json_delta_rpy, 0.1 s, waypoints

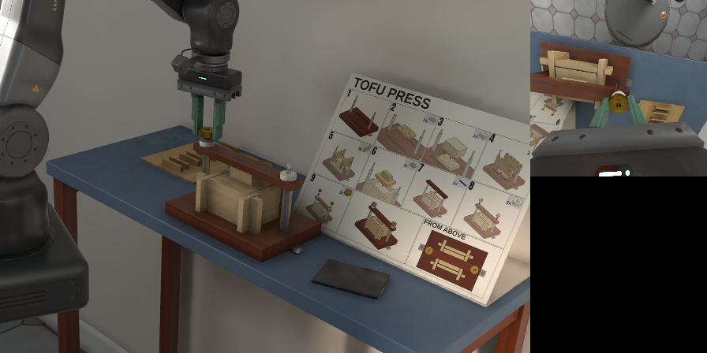R 452 79 157, 0 0 -100, -57 82 0, 32. Camera -157 -1283 698, 44 81 -39, 89 -45 7

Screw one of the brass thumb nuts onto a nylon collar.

{"arm": {"position": {"x": 0.2, "y": -0.1, "z": -0.5}, "rotation": {"roll": 0.0, "pitch": 0.0, "yaw": 0.1}, "grip": 0.00}}
